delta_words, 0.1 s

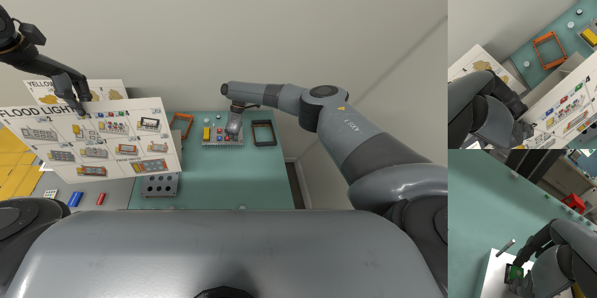R 55 638 411, 0 100 1, -32 1 -95, 5, tips 16 30 124, 25 59 125, 6 45 64, -14 43 56. L -384 309 289, 2 86 -50, 4 -50 -86, 0, tips 17 -37 123, 24 -52 125, 6 -50 125, -14 -42 56. Base. Head 0 62. Camera 687, 0 88 47, 100 0 0

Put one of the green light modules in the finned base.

R right 0 close 5t501504499i500497499m500500500r500500500 L up 1 tipaway 0t503474488i499514494m500510495r500500500 B500500500 E500500
